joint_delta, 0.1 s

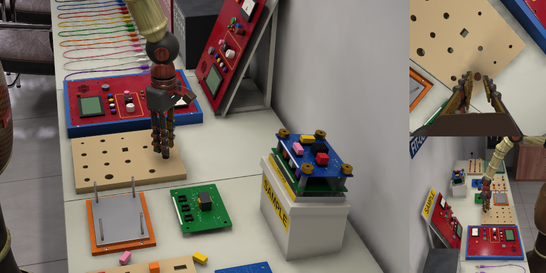R joints -2 44 28 86 1 21 -148, 606 26 884, 0 0 -100, 50 87 0, 27. Torso joints 414. Base. Camera 736 -1279 1744, -2 84 -54, 100 3 1

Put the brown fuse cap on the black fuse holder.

R500504500497499498501500 B500500500
